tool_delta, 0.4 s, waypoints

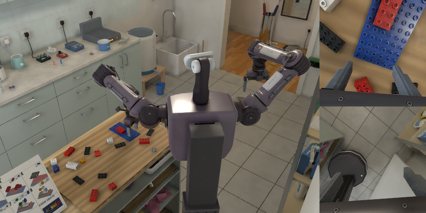R 526 935 1527, 0 100 0, 100 0 5, 110. L -187 1203 1499, 0 100 0, 42 0 91, 72. Base. Camera 1270, -1 56 83, 100 2 0

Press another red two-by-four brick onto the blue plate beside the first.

R500500500 L461495498500500558500 B500500500
